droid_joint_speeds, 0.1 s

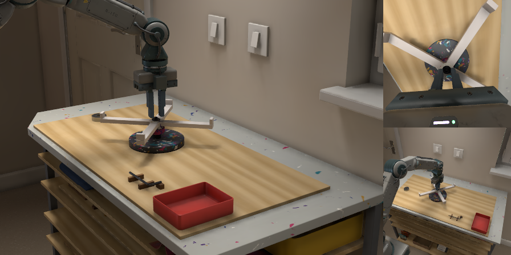R joints -3 46 -20 75 16 63 80, 671 -87 101, 0 1 -100, 99 -14 0, 19. Torso joints 483. Camera -107 -1462 599, 52 79 -33, 84 -55 -1

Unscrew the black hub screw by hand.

[-0.24, 0.13, -0.46, -0.06, 0.39, 0.11, 1.90, 0.83, 0.000]
